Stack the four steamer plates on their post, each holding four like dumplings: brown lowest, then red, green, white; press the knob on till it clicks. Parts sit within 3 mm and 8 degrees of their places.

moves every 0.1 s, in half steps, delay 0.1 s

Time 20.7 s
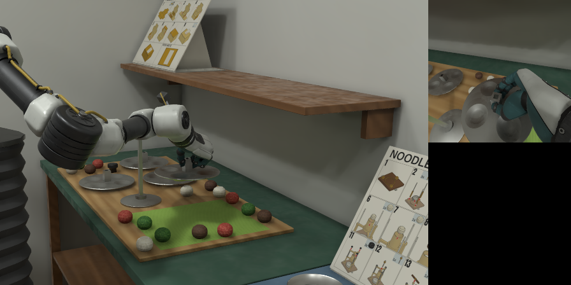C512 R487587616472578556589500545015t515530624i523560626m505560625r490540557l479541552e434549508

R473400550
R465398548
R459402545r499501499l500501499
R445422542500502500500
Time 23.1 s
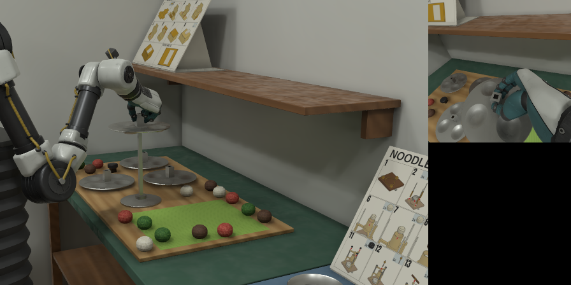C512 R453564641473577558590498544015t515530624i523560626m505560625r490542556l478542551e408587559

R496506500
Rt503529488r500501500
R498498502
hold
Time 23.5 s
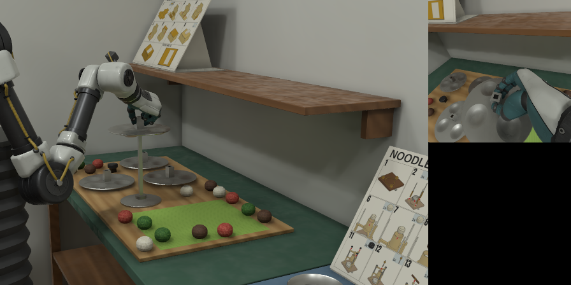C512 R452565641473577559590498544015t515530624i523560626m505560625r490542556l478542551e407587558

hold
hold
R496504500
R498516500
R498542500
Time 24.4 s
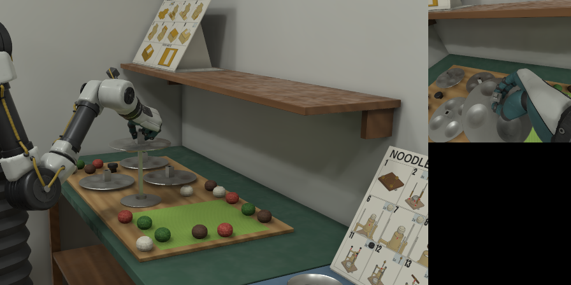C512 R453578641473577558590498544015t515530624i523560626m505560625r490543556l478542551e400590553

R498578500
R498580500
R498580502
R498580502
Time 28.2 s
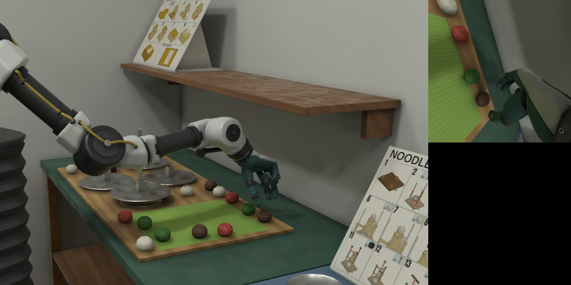C512 R538610601533592478556500583053t515513624i524581626m506581625r490540566l479539560e438567556

hold
R496524500t500505500i500495500m500495500
R496548500
R496550500t500505500i500494500m500495500
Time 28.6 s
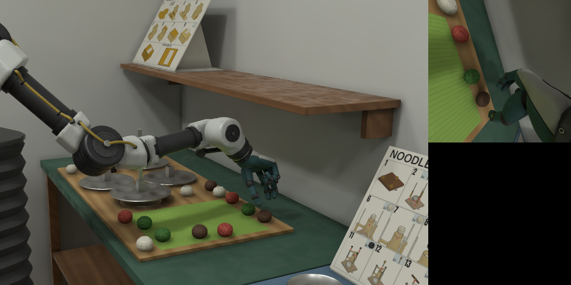C512 R538611601533592479556499583051t515514624i524579626m506579625r490540566l479539560e437568556

R498530500500500500500t500504500i500494500m500495500
R496514500t500504500i500493500m500495500
Rt500504500i500493500m500495500
Rt500504500i500493500m500495500
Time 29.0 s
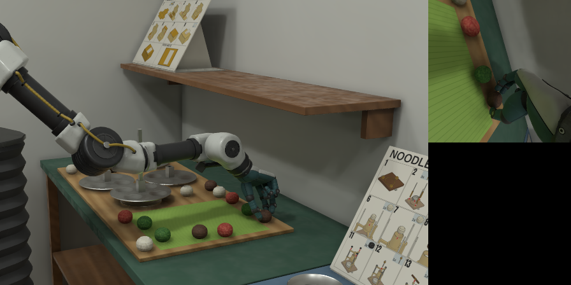C512 R537620601532592479556500583037t515520624i524571626m506572625r490540566l479539560e436569559

Rt500499500i500498499m500495500
Rm500495500
Rm500494500
Rt501507499i499496499m500499499l500500499
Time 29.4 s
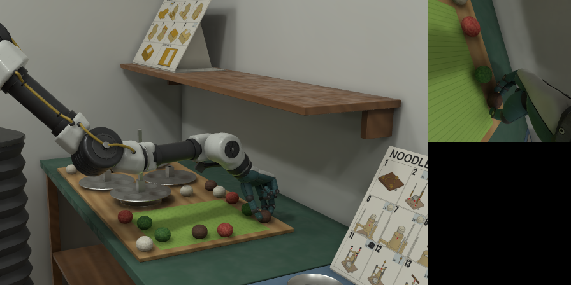C512 R537620601533592479556500583034t515519625i524568625m506567626r490540566l479539560e436569559

R498492498t501509499i499495500r500501498l500500498
R498474498t500507499i499496500r500500497l500500497
R494454500500498500500r500500497
R472446508500492500500m500498499r500500497l500501498
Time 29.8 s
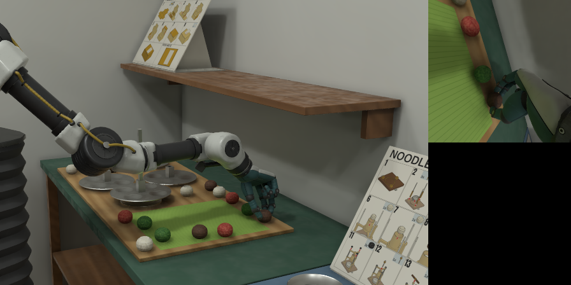C512 R537618601532592478556500583031t515521624i524567626m506567625r490540564l479539558e437568558

R445452514500484500500l500501498
R417464520498474500500t501506499i500496499r500501498
R399474525498468500500t501507499i500495499m500497500r500501498l500501498
R392484527498466500500r500501498
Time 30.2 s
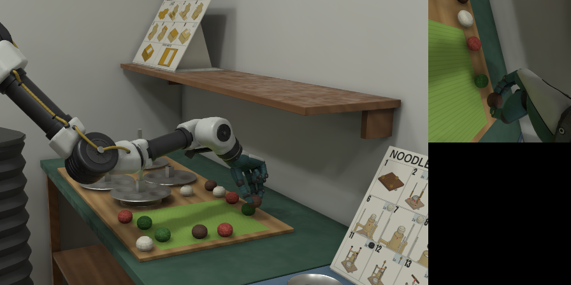C512 R528609603535592482547500588031t515521624i524567626m506566625r490540561l478540555e434571549

R388488527500464500500t501508499i499495499m500497499r500501498l500501498
R386490530500464500500i499495499m500497499r500501498
R386490528498464500500
R385492526498464502500t500508499
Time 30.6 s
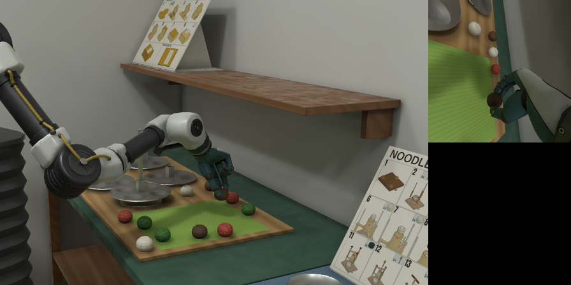C512 R506607610539591490524501597029t515522624i524566626m506566625r490542559l478541553e426575538

R383492526500464502500
R385490524500464500500
R385490524500464500500
R387488524502464502500
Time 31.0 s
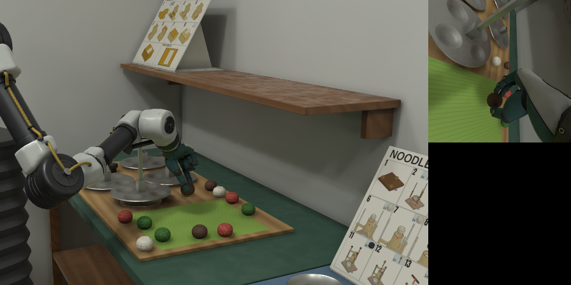C512 R483605616541591499498502600029t515522624i524566626m506566625r490542558l478541553e417579532

R387488524502464502500
R387488526502462502500
R392488531502462502500
R414490538500468504500
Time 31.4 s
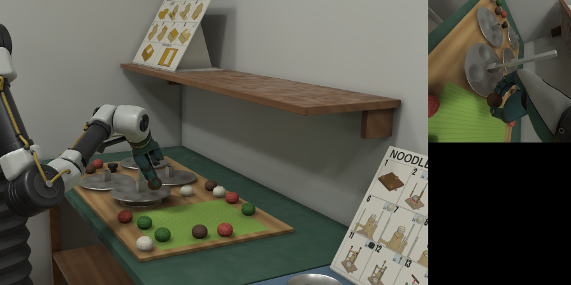C512 R460603621539591511473501596028t515522624i524565626m506566625r490542558l478541553e406584533

R441490542500476504500
R470494532500486502500
R489496515
hold
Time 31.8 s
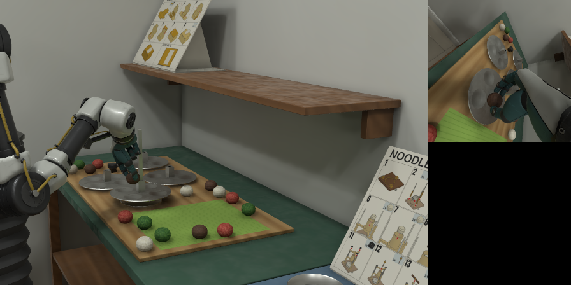C512 R447602629536592518456499590028t515522624i524565626m506566625r490542558l478541553e397590545

hold
R496532500498500502500
R494562500
R494562500
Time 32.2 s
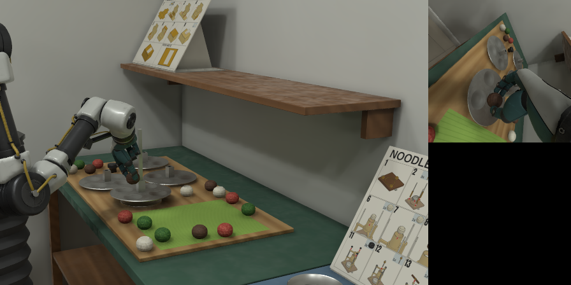C512 R447604629535592518456500590028t514522624i524565626m506566625r490542558l478541553e396590546

R496536500
R498516500
R498504500
R498498502
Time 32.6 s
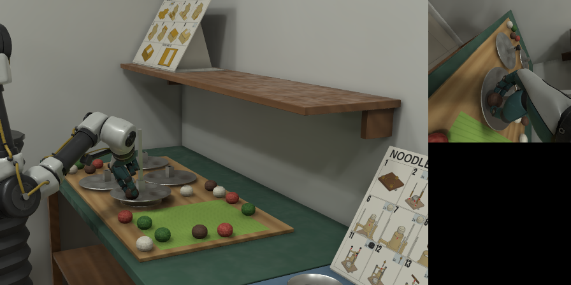C512 R446613629534592517456500590028t514523624i524565626m506566625r490542558l478541553e392591545

hold
hold
R500496502
hold
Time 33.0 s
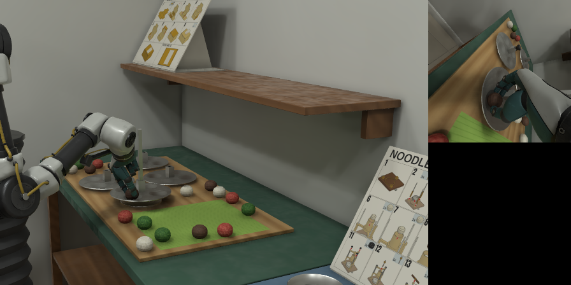C512 R446614629534592517456500590028t514523624i524565626m506566625r490542558l478541553e391591545

hold
R498498502
hold
hold
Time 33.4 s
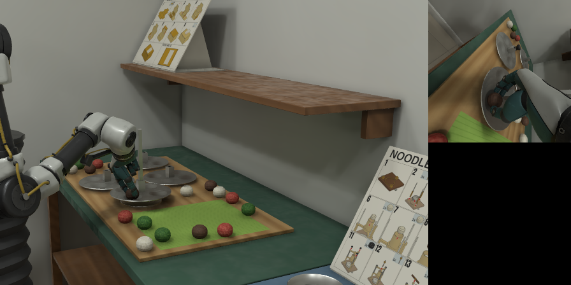C512 R446614629534592517456500590028t514523624i524565626m506566625r490542558l478541553e392591545

Rt501505499m500498500
Rt500502500i500499500m500499500
Rt500499500i500501500m500501500
Rt500497500i500503500m500503500
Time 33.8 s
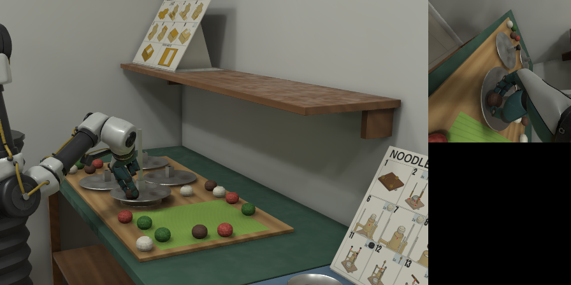C512 R446614629534592517456500590029t514522625i524566626m507566626r490542558l478541553e392591545

Rt500495500i500505500m500505500
Rt500489500i500514500m500514500r500500502l501499502
Rt500494500r500500504l501498503
Rr500499504l500499502
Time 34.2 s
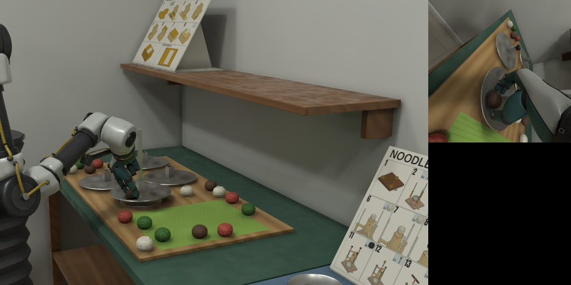C512 R446613629534592517456500590048t514514625i524576626m507576626r490542559l479540554e392591545

Rt501500500r500500503l500500502
Rr500500502l500500502
Rr500500502
R498496502i500499500r500500502l500500502
R498490502
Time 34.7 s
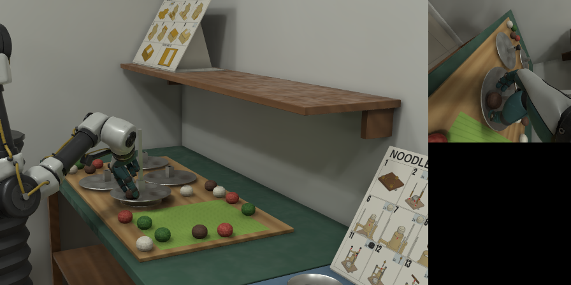C512 R446613629534592517456500590053t515513625i524581626m507581626r490541564l478540557e392591545

R498472502r500499501l500500502
R502458498r500499501
R511456481498498502500
R524466464494494506500
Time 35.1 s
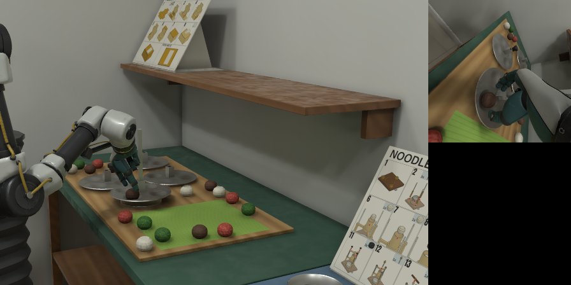C512 R447608629534592517456500590053t515513625i524580626m507581626r490541565l478540559e394590545

R541480453493492511500
R555494450491492513500
R563504448491494513500
R569508445489494513500
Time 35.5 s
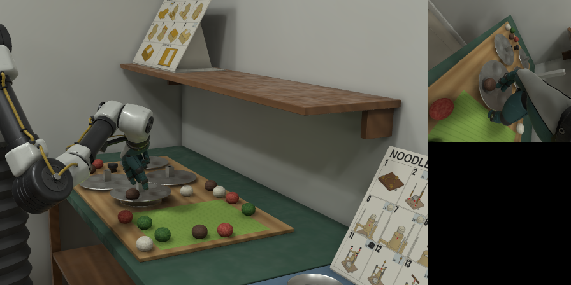C512 R455605618527595514451501587053t515513625i524580626m507581626r490541566l478540559e414580529

R572510439489492515500
R576508435489492515500
R577508429491494515500
R577506425491494513500
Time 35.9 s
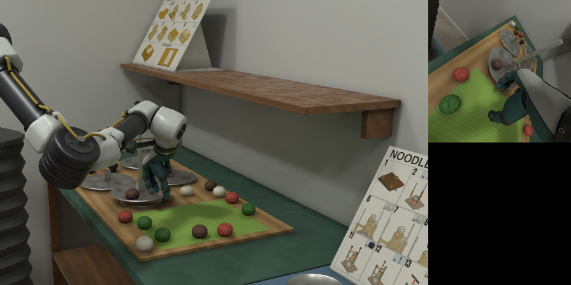C512 R470608605516598507447503584053t515513625i524580626m507581626r490541566l478540559e431562518

R575504421491494513500
R569504419493494513500
R567504415493494513500
R563502418495496512500
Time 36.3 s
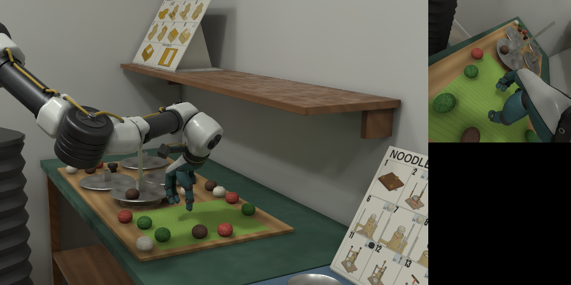C512 R485609587507600503443501582053t515513625i524580626m507581626r490541566l478540559e439551516

R553498428495496510500
R538498443496498506500
R518498469
R503498490498500500500
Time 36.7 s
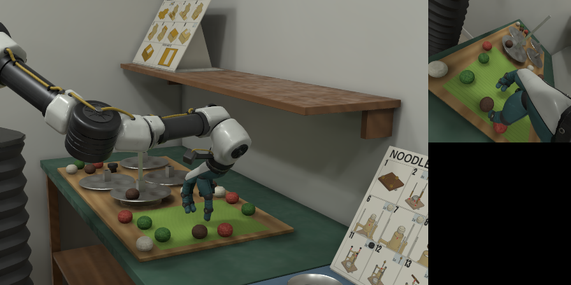C512 R495610573500600501441499581053t515513625i524580626m507581626r490541566l478540559e442549520

hold
hold
R498524502t500505500i500494500m500494500
R498548500498500500500
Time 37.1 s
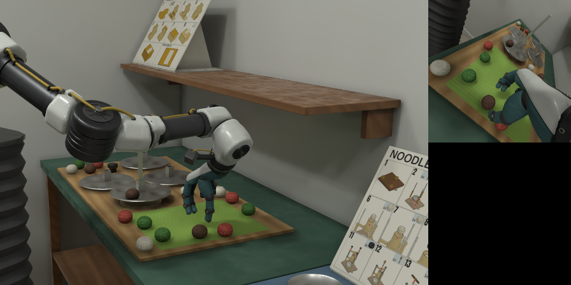C512 R495610573500600500441500581053t515513625i524580626m507581626r490541566l478540559e442549520

R496550500t500505500i500494500m500494500
R498532500t500505500i500493500m500494500
R498514502i500493500m500494500
Rt500504500i500493500m500494500
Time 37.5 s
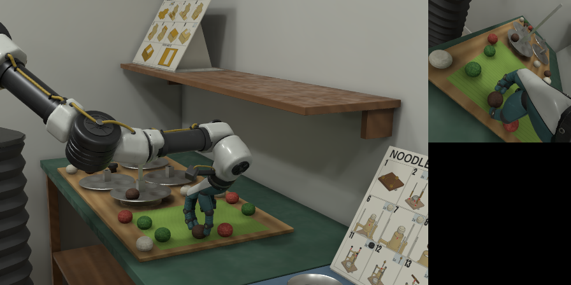C512 R495620573499600500441500581037t515519625i524571626m507572626r490541566l478540559e441555525

Rt499500500i500498500m500494500
Rm500494499
Rt500505499i499495499m500499499
Rt501511498i499493498m500498498r500500498l501500498
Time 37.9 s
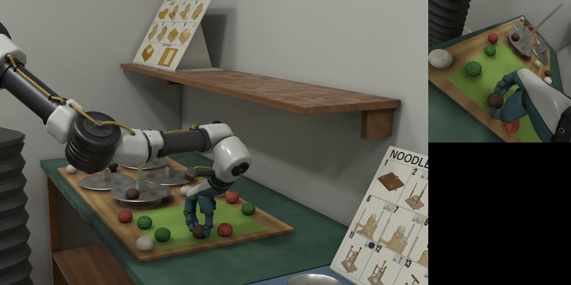C512 R495620573500600499441500581034t515518625i524568626m507567626r490541566l478540559e441555526

Rt501508499i499496499m500499499r500500497
R496492500l501500497
R496474500r500500497
R496454504i500496499l500500498
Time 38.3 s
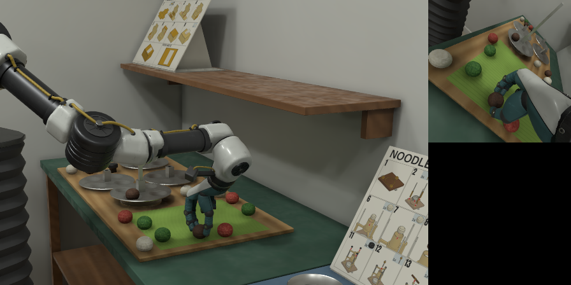C512 R495619573500600499441500581031t515521625i523567626m507567625r490540563l479540557e441555526

R497444520500508500500r500501498l500500498
R495444538500516500500r500501498l500501498
R495450546500518500500
R495462540500514500500t501506499m500498500
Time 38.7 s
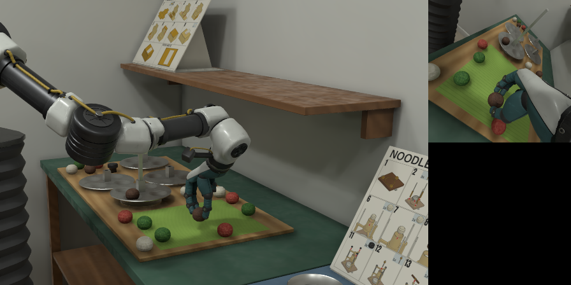C512 R495609578500600499447501585031t515521625i524566626m507567625r490541560l479540554e442551522

R496478524502508500500i499496499r499501499l500500499
Rt501507499i499495499m499497499
R498496500
Rr500500499
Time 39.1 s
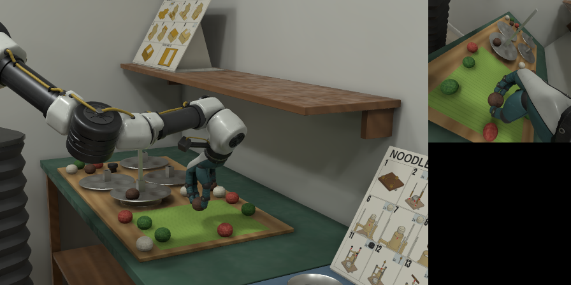C512 R495605582500600500451500587030t515522624i524566626m506567625r490542559l478541553e442549521

Rt500508499 B500500501
B498502509
Ri500495499l500501499 B494504525
B490506543
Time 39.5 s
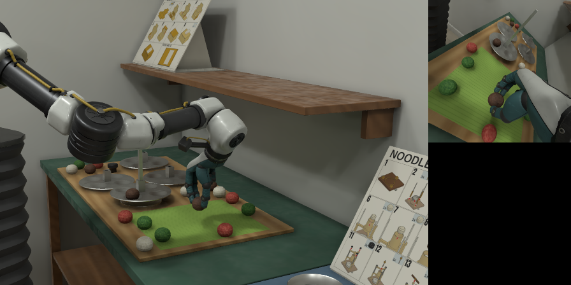C512 R494606585500600500450500586029t515522625i524566626m506566625r490542558l478541553e443549522

B487508557
B485510565
B485510568
B485509565
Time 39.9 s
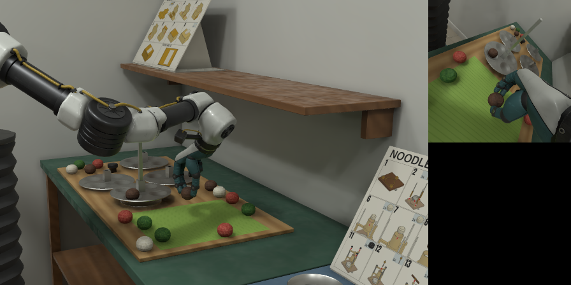C512 R485605608500600500436500577028t515522625i524565626m506566625r490542558l478541552e445549536

B487508556
B490506543
B495503525
hold
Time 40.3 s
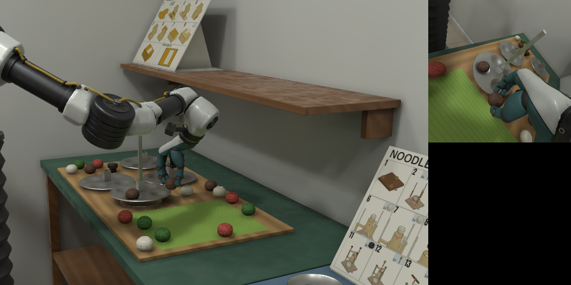C512 R474605627500600500425500566028t515523625i524565626m506566625r490542558l478541552e445550551

hold
hold
hold
hold
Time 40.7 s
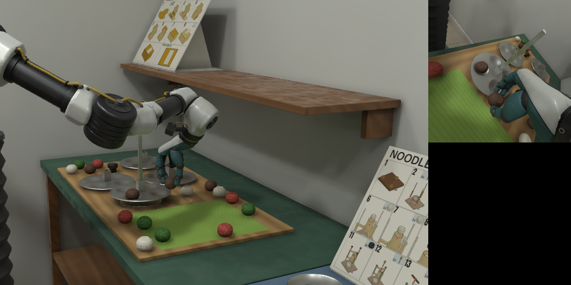C512 R474606628500600500425500566028t515523625i524565626m506566625r490542558l478541552e445550553

hold
hold
hold
R490496527500502500500
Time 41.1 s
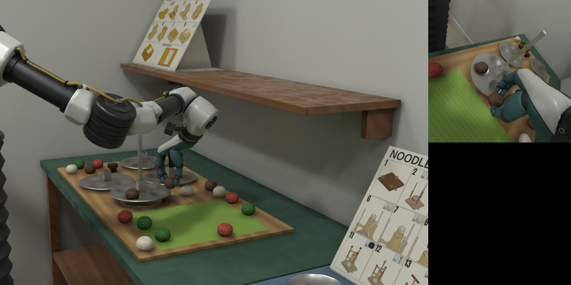C512 R474605628500600500425500566028t515523625i524565626m506566625r490542558l478541552e445549553

R477496554500504500500
R463494577502506500500
R455492583
R443488582500504500500
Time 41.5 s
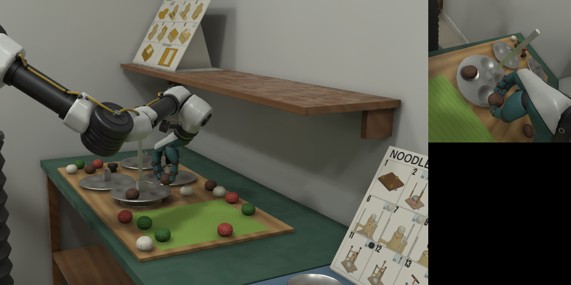C512 R469605639500600501427499568028t515523625i524565626m506566625r490542558l478541552e442556560

R437484572
R439484554
R448486537500500498500
R469492518
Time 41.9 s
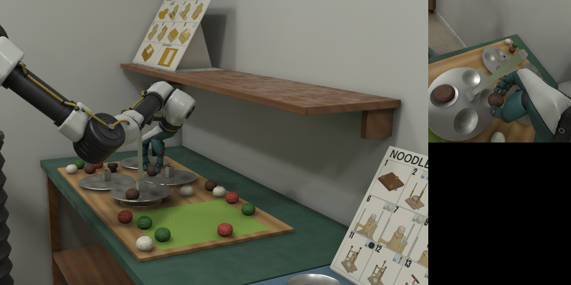C512 R458603653499600500428500569028t515523625i524565626m506566625r490542558l478541552e435564573

R486494505t502507499i499495499m501498500r500501499
R498496498
hold
R498502498
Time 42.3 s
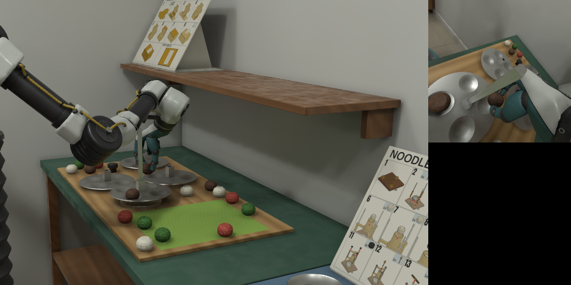C512 R456602655500600500428500569028t516523625i524565626m507566625r490543557l478541552e433566574

R498530498
R498558498
R496556500
R498534500
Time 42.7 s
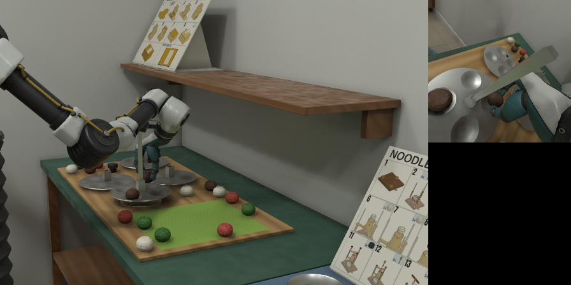C512 R456611655500600500428500569028t516523625i524565626m507566625r490543557l478541552e431568575

R498514498
hold
hold
hold
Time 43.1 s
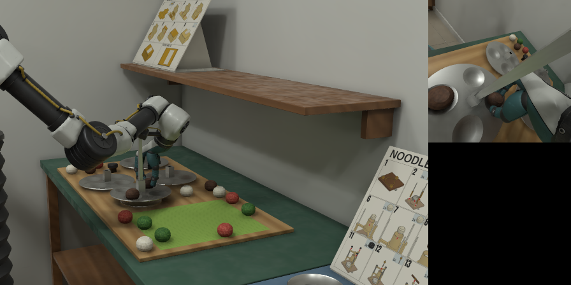C512 R456614655500600500428500569028t516523625i524565626m507566625r490543557l478541552e429569576

R498496500
Rt500505499i499496499m500499500
Rt500502500i500499500
Rt500499500i500501500m500501500
Rt500497500i500503500m500503500
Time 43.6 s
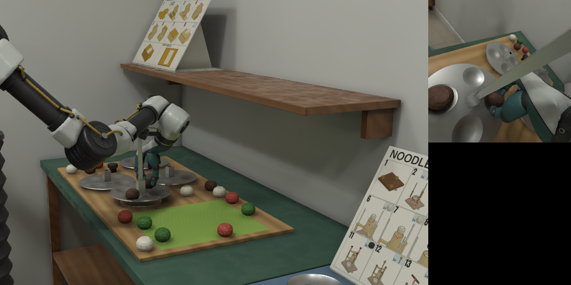C512 R456614655500600500428500569029t516522625i524566626m507566626r490543557l478541552e429569576

R498490498t500495500i500505500m500505500
R498472498t500489500i500515500m500513500r500500502l500499502
R502454500t500493500i500513500r500497504l501497503
R523450509506508496500i500508499r500499503l500499503
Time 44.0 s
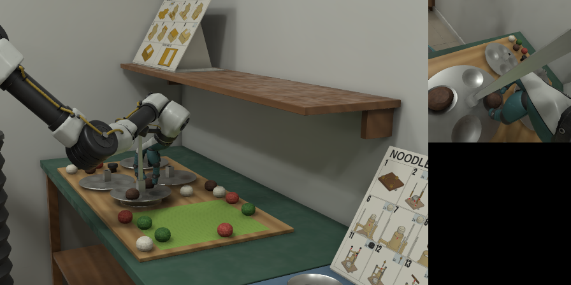C512 R456611655500600500428500569048t515514625i524577626m507576626r490543559l478541553e430569576

R547460517509518491500t500500499r500500502l500500502
R568478524511524487500t500501500r500500502l500500502
R576496527513526483500
R578506527513526481500i500499500r500500502l501500502
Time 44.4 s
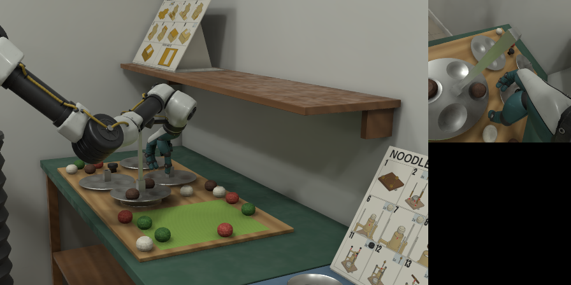C512 R467605659507600506437500578053t515513624i524581625m507580626r490541562l478539556e434565576

R578510525513528481500r500500502
R576510525513528481500r500500502l501500502
R574512523511526481500r500500502
R576510525511526479500
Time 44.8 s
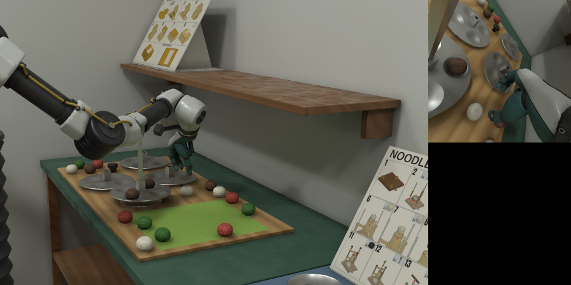C512 R484607664521597511454500589052t515513625i524580625m507580626r490541564l479539559e434564579

R574510525509526479500r500499501l500500501
R566506522507524482500r500499501
R551500517505518486500
R529496508503510492500
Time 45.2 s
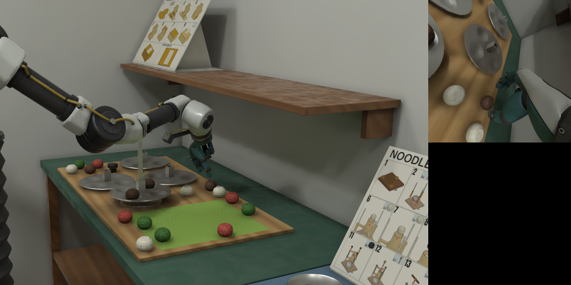C512 R500609668535593511470500595052t515513625i524580625m507580626r490540566l479539560e433561587

hold
hold
R496496498
R496500500t500505500i500495500m499494500
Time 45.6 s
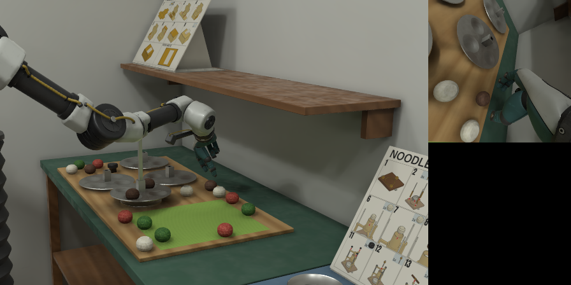C512 R503609669537592511472500596052t515513625i524580625m507580626r490540566l479539560e433560590

R496522500
R496546498t500505500i500495500m500494500
R496548496t500505500i500495500m500494500
R498532498t500505500i500495500m500494500
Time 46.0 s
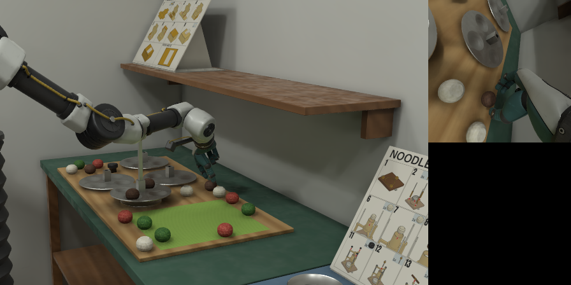C512 R502616669537592511472500596041t515519625i524574625m506574626r490540566l479539560e432560592

R498512498t500505500i500495500m500494500
R496500498t499505500i500495500m500494500
Rt500500499i499500500m500494499
Rt500505499i499499500m500498499r500500499
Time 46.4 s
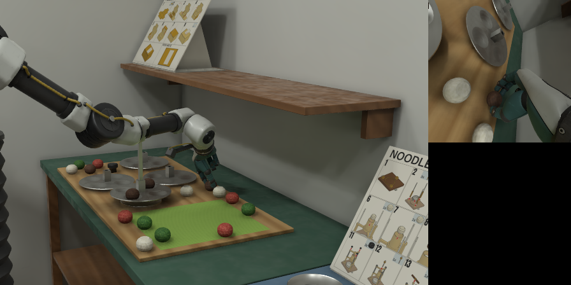C512 R502619669537592511472500596032t515522625i524570626m506567626r490540566l479539560e431560593

Rt501510498i499497499m500498498r500500497l500500497
Rt501508499i500498500m500499499
Rt501506499m500497499r500500497
R496492498i500497499r500500497l501501498
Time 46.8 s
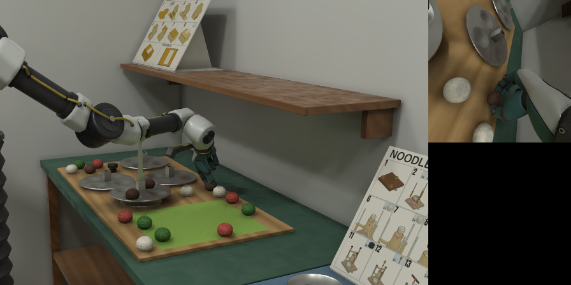C512 R502619669537592511472500596031t515524624i524570626m506568625r490540563l478539557e431560593

R496474498l501501498
R496454496
R487444491r500501498l500500498
R471448484500498500500t500506499
